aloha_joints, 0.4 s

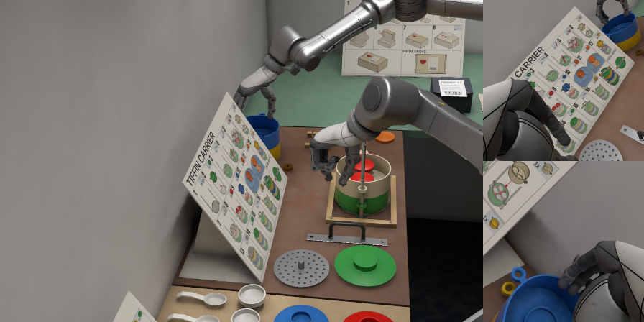R joints 87 42 -96 66 85 -37 29, 863 -184 133, -1 0 -100, 94 34 -1, 63, tips 12 11 134, 25 90 135, 6 91 135, -11 91 131. L joints 67 84 -60 127 74 -57 41, 607 286 260, 1 0 -100, -91 42 -1, 6, tips 16 -35 134, 17 -66 136, 7 -47 80, -11 -43 72. Torso joints 699. Base. Camera 539 1319 950, 21 -82 -53, -98 -20 -7
[1.171, 1.474, -1.049, 2.217, 1.287, -0.996, 0.712, 0.05, 0.016, -0.035, 0.134, 0.017, -0.066, 0.136, 0.007, -0.047, 0.080, -0.011, -0.043, 0.072, 1.510, 0.726, -1.668, 1.145, 1.491, -0.647, 0.513, 0.61, 0.012, 0.011, 0.134, 0.025, 0.090, 0.135, 0.006, 0.091, 0.135, -0.011, 0.091, 0.131, 0.699, 0.000, 0.000, 0.000]

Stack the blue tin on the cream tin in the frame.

[1.169, 1.494, -1.044, 2.210, 1.313, -0.990, 0.685, 0.05, 0.016, -0.035, 0.134, 0.016, -0.066, 0.136, 0.007, -0.047, 0.079, -0.011, -0.043, 0.072, 1.507, 0.723, -1.684, 1.145, 1.476, -0.627, 0.530, 0.61, 0.012, 0.011, 0.134, 0.025, 0.091, 0.135, 0.007, 0.091, 0.135, -0.011, 0.091, 0.131, 0.699, 0.000, 0.000, 0.001]
